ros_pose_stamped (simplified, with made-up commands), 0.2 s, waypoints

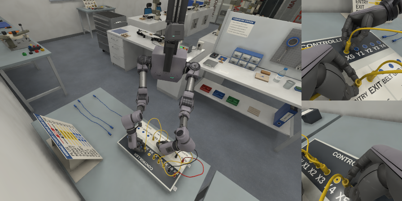R 700 -48 77, -8 68 -73, 98 -10 -20, 0, tips 13 35 124, 21 56 125, 5 44 63, -12 43 56, -28 40 51. L 632 50 77, -60 -40 -69, -68 71 19, 0, tips 12 -35 124, 21 -55 125, 5 -45 63, -12 -43 56, -28 -40 51. Base. Camera 1130 33 936, -72 -10 -68, -20 98 6
right_pose: {position: {x: 0.7000, y: -0.0477, z: 0.0769}, orientation: {x: -0.714, y: -0.595, z: -0.203, w: 0.307}}
right_gripper: {position: 0.0005}
right_thumb: {thumb_x: 0.0127, thumb_y: 0.0346, thumb_z: 0.1239}
right_index: {index_x: 0.0212, index_y: 0.0558, index_z: 0.1250}
right_middle: {middle_x: 0.0050, middle_y: 0.0444, middle_z: 0.0632}
right_ring: {ring_x: -0.0118, ring_y: 0.0432, ring_z: 0.0558}
right_little: {little_x: -0.0277, little_y: 0.0401, little_z: 0.0507}
left_pose: {position: {x: 0.6323, y: 0.0500, z: 0.0765}, orientation: {x: 0.379, y: -0.839, z: 0.063, w: 0.386}}
left_gripper: {position: 0.0000}
left_thumb: {thumb_x: 0.0120, thumb_y: -0.0355, thumb_z: 0.1241}
left_index: {index_x: 0.0212, index_y: -0.0554, index_z: 0.1251}
left_middle: {middle_x: 0.0050, middle_y: -0.0447, middle_z: 0.0631}
left_ring: {ring_x: -0.0118, ring_y: -0.0431, ring_z: 0.0561}
left_little: {little_x: -0.0277, little_y: -0.0399, little_z: 0.0509}
base: {forward: 0.0000, left: 0.0000, turn_left: 0.000}

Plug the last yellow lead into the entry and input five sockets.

right_pose: {position: {x: 0.6982, y: -0.0478, z: 0.0731}, orientation: {x: -0.715, y: -0.595, z: -0.201, w: 0.308}}
right_gripper: {position: 0.0000}
right_thumb: {thumb_x: 0.0166, thumb_y: 0.0540, thumb_z: 0.1173}
right_index: {index_x: 0.0202, index_y: 0.0383, index_z: 0.1173}
right_middle: {middle_x: 0.0050, middle_y: 0.0449, middle_z: 0.0626}
right_ring: {ring_x: -0.0117, ring_y: 0.0427, ring_z: 0.0562}
right_little: {little_x: -0.0276, little_y: 0.0402, little_z: 0.0510}
left_pose: {position: {x: 0.6307, y: 0.0490, z: 0.0733}, orientation: {x: 0.379, y: -0.838, z: 0.063, w: 0.387}}
left_gripper: {position: 0.0003}
left_thumb: {thumb_x: 0.0167, thumb_y: -0.0559, thumb_z: 0.1171}
left_index: {index_x: 0.0192, index_y: -0.0373, index_z: 0.1165}
left_middle: {middle_x: 0.0050, middle_y: -0.0447, middle_z: 0.0636}
left_ring: {ring_x: -0.0117, ring_y: -0.0431, ring_z: 0.0561}
left_little: {little_x: -0.0276, little_y: -0.0400, little_z: 0.0512}
